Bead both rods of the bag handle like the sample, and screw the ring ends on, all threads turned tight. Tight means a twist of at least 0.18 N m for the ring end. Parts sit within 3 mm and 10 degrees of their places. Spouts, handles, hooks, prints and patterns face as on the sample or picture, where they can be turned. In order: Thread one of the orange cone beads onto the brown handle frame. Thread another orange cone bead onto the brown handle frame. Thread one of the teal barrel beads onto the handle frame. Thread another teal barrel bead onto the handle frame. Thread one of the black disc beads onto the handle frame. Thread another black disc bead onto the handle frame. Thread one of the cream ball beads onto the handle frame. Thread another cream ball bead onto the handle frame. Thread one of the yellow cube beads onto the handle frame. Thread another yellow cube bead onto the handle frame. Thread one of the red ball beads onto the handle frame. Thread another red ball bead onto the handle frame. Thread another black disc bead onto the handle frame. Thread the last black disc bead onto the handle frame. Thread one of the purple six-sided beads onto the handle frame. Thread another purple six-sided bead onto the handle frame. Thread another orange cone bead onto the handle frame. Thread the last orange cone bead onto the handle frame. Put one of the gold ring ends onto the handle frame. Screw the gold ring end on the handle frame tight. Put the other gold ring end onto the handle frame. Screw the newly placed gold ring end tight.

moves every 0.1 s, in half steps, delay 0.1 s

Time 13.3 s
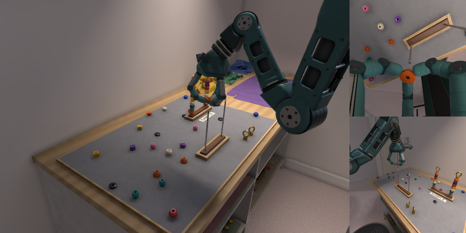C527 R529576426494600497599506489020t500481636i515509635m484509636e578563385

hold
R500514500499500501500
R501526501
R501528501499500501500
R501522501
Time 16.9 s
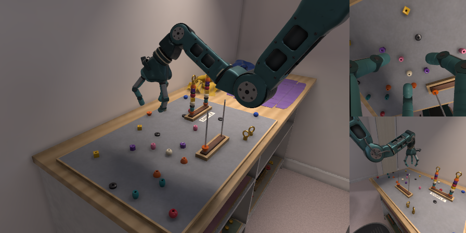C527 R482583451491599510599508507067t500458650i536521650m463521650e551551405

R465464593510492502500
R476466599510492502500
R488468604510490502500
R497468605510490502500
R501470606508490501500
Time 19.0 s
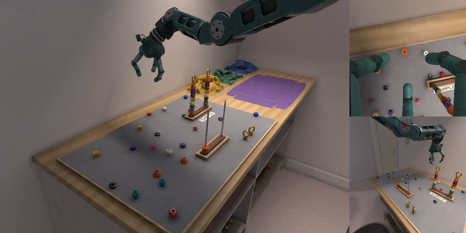C527 R476578501487596524597507524067t500458650i536521650m463521650e540525438

R500542500e500540500
R500538500e500540500
R500538500e500540500
R500540500e500540500
R500538500e500540500
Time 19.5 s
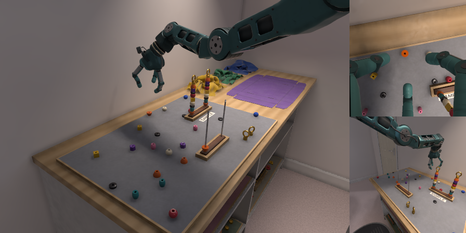C527 R476589501487596524597507524067t500458650i536521650m463521650e540534438

R500542500e500540500
R500540500e500540500
R500540500e499540501
R500536500e500540500
R500538500e500540500
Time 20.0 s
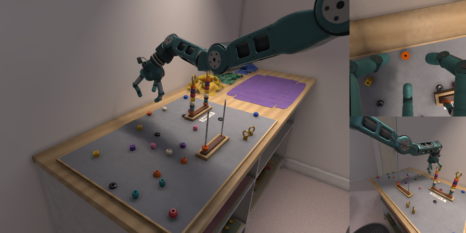C527 R476600501487596524597507524067t500458650i536521650m463521650e540546438

R500540500e500540500
R500542500e500540500
R500538500e500540500
R500532500e500540500
R500522500e500536500
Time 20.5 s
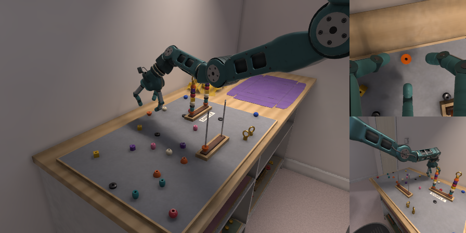C527 R476610501487596524597507524067t500458650i536521650m463521650e540554438

hold
hold
hold
hold
hold
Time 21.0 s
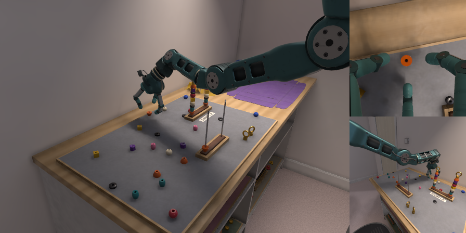C527 R476612501487596524597507524067t500458650i536521650m463521650e540559438

Rt500507503i492495503m509495503
Rt500513503m508495503
Rt500515502i491495502m508495503
Ri490494500m509495501
Rm511494501
Rt500502500i495497500m511493499
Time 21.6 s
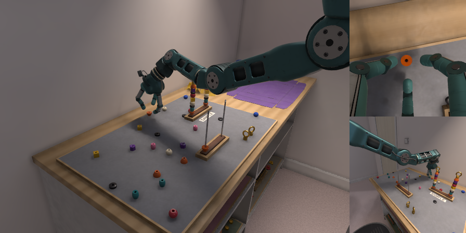C527 R476612501487596524597507524044t500473653i527516653m472516653e540559438

Rm509495499
hold
hold
R499512501
R499526501499498499500
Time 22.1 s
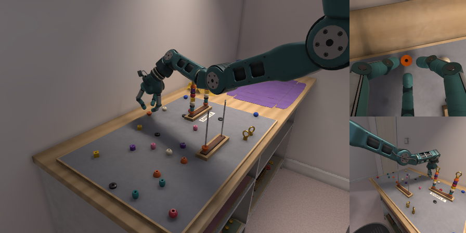C527 R476613501487596524597507524030t500475653i522513653m484509653e540559438

R499532501
R499530501
R501524501
R500514500
R500508500
